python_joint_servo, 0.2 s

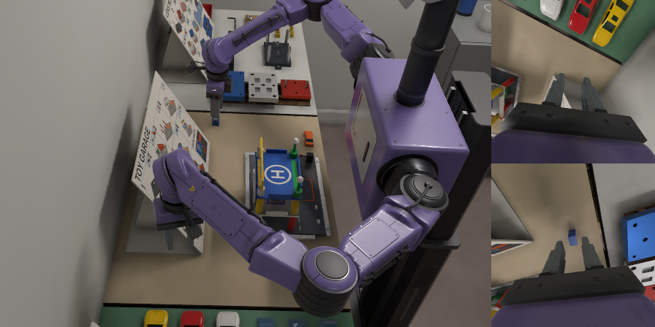R joints 119 66 46 102 -57 -84 -117, 491 -364 64, 0 0 -100, -14 -99 0, 34. L joints 98 50 88 94 -47 -114 7, 539 241 173, 0 0 -100, 96 27 0, 34. Torso joints 714. Base. Camera 438 909 1058, -3 -72 -69, -100 -1 6
right.servo_j([2.068, 1.144, 0.809, 1.778, -1.004, -1.466, -2.046])
right.gripper.move(0.034)
left.servo_j([1.713, 0.875, 1.530, 1.634, -0.814, -1.997, 0.125])
left.gripper.move(0.034)
torso.move(0.714)
base.move(0.000, 0.000, 0.000)

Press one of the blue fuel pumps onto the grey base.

right.servo_j([2.066, 1.144, 0.808, 1.779, -1.009, -1.461, -2.046])
